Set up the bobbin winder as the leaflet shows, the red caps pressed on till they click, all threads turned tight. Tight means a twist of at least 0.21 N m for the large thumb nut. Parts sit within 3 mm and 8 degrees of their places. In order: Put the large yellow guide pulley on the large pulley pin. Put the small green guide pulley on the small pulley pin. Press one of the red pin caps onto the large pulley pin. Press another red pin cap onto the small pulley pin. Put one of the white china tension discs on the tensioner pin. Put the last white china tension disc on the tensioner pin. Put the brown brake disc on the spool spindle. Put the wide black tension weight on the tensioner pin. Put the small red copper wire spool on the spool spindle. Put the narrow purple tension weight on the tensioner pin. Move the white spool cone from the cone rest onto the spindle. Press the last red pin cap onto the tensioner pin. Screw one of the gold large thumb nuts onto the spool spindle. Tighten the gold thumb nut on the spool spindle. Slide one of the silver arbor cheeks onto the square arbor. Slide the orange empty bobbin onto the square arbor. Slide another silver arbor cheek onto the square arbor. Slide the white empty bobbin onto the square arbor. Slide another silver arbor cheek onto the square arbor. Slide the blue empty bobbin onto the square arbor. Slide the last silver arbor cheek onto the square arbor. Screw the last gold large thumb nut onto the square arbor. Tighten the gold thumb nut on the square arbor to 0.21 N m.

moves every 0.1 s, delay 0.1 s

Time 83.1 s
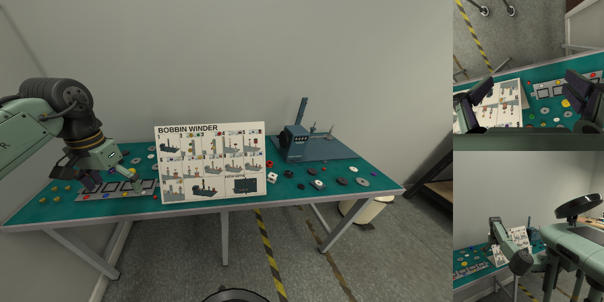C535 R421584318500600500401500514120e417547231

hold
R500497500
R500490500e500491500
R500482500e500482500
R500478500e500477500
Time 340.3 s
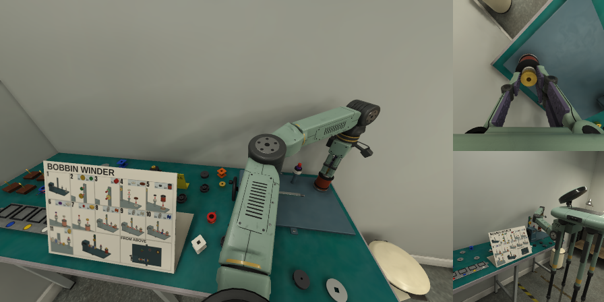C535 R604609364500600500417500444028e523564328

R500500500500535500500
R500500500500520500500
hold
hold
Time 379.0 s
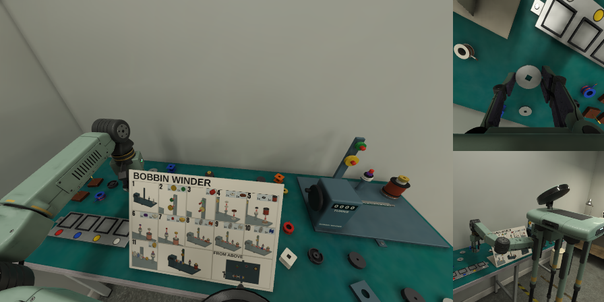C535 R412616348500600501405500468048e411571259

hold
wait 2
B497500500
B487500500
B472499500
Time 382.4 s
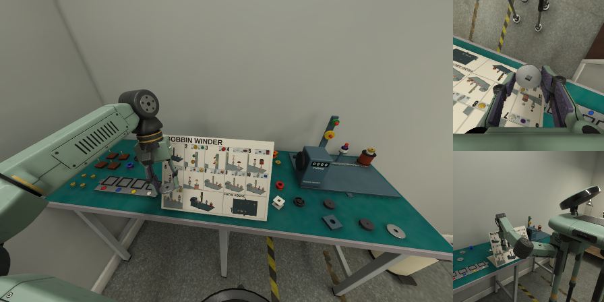C535 R454590328512597478403507479048e416551259

R547471477492503495500e509483509
R546471478492504495500e509485511
R547471478492504494500e507494517
R547470478492504494500e506498520
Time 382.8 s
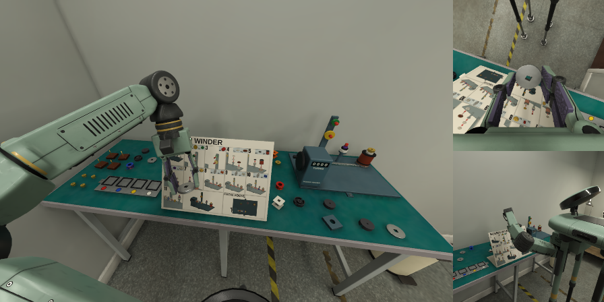C535 R472579319517593467402512483048e420545263

R547471477492504494500e507501524
R546471478492504495500e508500525
R546471478492503495500e511493522
R546471478492503494500
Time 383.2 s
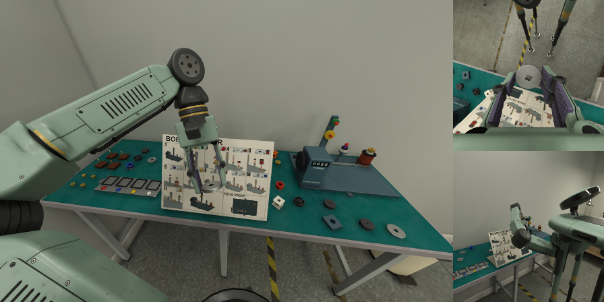C535 R489568310521588458402516486048e422545271

R547471478492504494500e515494526
R547471478493504494500e516503535
R547471478493503494500e518512544
R546471478492503495500e522510544
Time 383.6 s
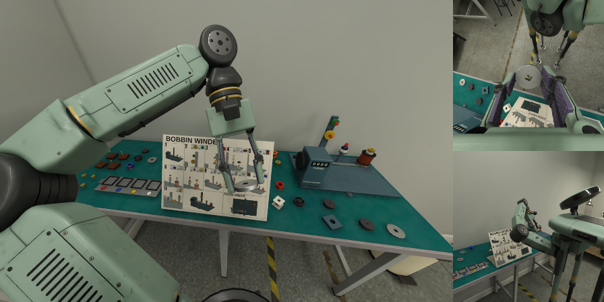C535 R508556301524582448403522490048e429542282

R546470478492504495500e527507543
R546471478492504494500e531505541
R546471478492503494500e534505539
R545472478492503495500e539505538
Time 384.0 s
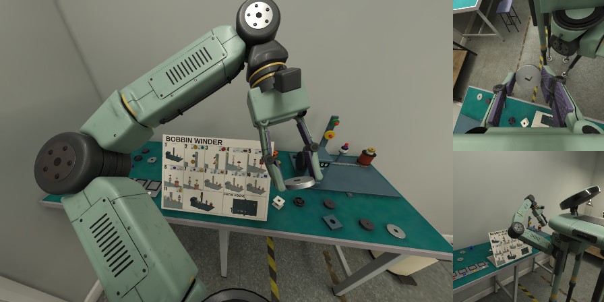C535 R527544292526575439404527492048e440545299

R546471479492503495500e541500532
R546470479492504494500e545501531
R544467479491505493500e546502528
R539466482489506492500e547508527
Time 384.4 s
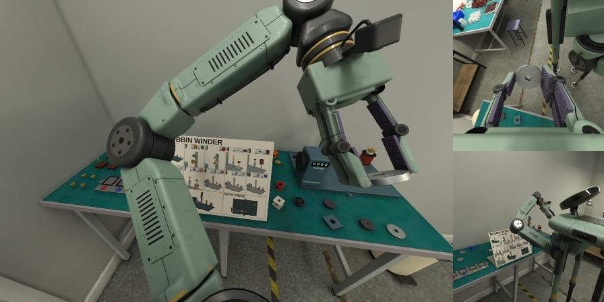C535 R548531282527565429406534495048e462545316

R527465490487507490500e542512523
R513465498486508489500
R497468507486509488500
R486471512486509488500
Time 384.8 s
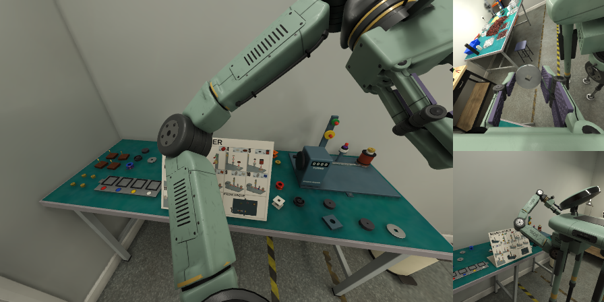C535 R558516278526547416411545498048e477550324

R476475518486510488500
R469477521486510488500e501525509
R465479523486510488500e500524508
R463480523486510489500e501524507
